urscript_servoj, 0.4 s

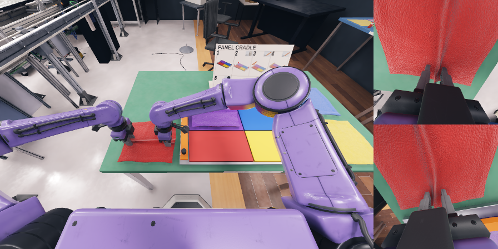R joints 115 -4 59 90 -42 -71 11, 413 91 16, 0 0 -100, 100 -2 0, 28. L joints 125 67 43 123 -62 -85 -17, 418 280 16, 0 0 -100, -100 2 0, 28. Torso joints 654. Base. Head 0 54. Camera 121 0 560, 58 0 -81, 0 -100 0
servoj([2.0064, -0.0780, 1.0327, 1.5771, -0.7281, -1.2346, 0.1923]) # right
rq_move(180) # right
servoj([2.1844, 1.1616, 0.7538, 2.1438, -1.0788, -1.4771, -0.2920]) # left
rq_move(179) # left
set_torso([0.654])
set_base([0.000, 0.000, 0.0000])
set_head([0.0015, 0.9485])

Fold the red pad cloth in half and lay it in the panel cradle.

servoj([2.0075, -0.0785, 1.0322, 1.5759, -0.7260, -1.2352, 0.1906]) # right
rq_move(182) # right
servoj([2.1859, 1.1596, 0.7537, 2.1414, -1.0753, -1.4772, -0.2933]) # left
rq_move(181) # left
set_base([0.000, 0.000, 0.0001])
